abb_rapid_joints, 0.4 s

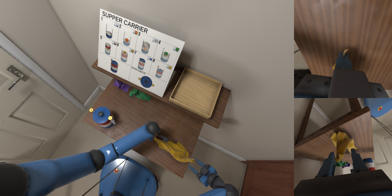R joints 41 1 95 40 -106 -104, 408 -321 113, 25 60 -76, -94 35 -4, 44. L joints -32 13 77 3 -87 108, 455 -34 46, 2 -8 -100, 97 -24 3, 2. Torso joints 786. Base. Camera 293 -51 1037, 36 17 -92, 47 -88 2
T_ROB_R: MoveAbsJ [41.5,0.9,94.7,40.3,-106.4,-103.8], vmax, fine, tool0;
T_ROB_R: g_MoveTo 44.4;
T_ROB_L: MoveAbsJ [-31.9,13.4,76.6,3.5,-86.7,108.0], vmax, fine, tool0;
T_ROB_L: g_MoveTo 2.1;
Set_torso [786.3];
Set_base [0.0,0.0,0.0];

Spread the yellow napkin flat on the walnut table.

T_ROB_R: MoveAbsJ [35.8,-1.4,99.1,30.3,-101.2,-101.2], vmax, fine, tool0;
T_ROB_L: MoveAbsJ [-26.0,11.6,80.2,4.4,-88.8,103.7], vmax, fine, tool0;
T_ROB_L: g_MoveTo 0.1;
Set_base [0.0,-0.1,0.0];
